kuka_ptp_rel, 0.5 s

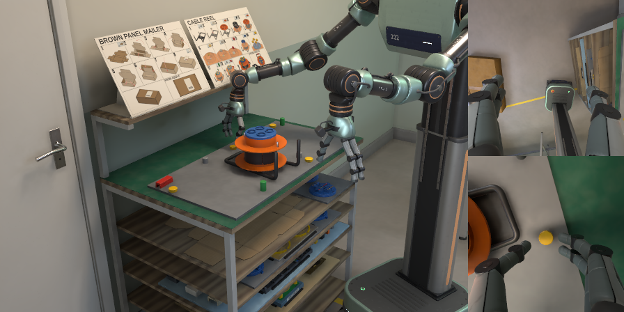R joints 20 38 52 41 -71 62, 506 -566 74, 17 2 -98, 8 -100 -1, 43, tips 0 -32 145, 12 27 146, -12 28 146. L joints 53 0 54 0 -107 90, 657 236 269, 0 0 -100, 0 -100 0, 126, tips 0 75 145, 12 -74 147, -12 -74 147. Torso joints 903. Base. Camera 1536 1170 853, -47 -79 -40, -85 52 -4

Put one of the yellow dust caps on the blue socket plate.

R: PTP_REL {A1 0.08, A2 -0.03, A3 -0.20, A4 -0.01, A5 0.07, A6 -0.11}
R: GRIP(43.9)
R: SET_thumb({thumb_x 0.0, thumb_y -0.1, thumb_z 1.1})
R: SET_index({index_x 0.0, index_y 4.6, index_z 1.1})
R: SET_middle({middle_x 0.0, middle_y 3.5, middle_z 1.1})
L: PTP_REL {A1 0.06, A2 -0.04, A3 -0.13, A4 -0.04, A5 0.05, A6 0.02}
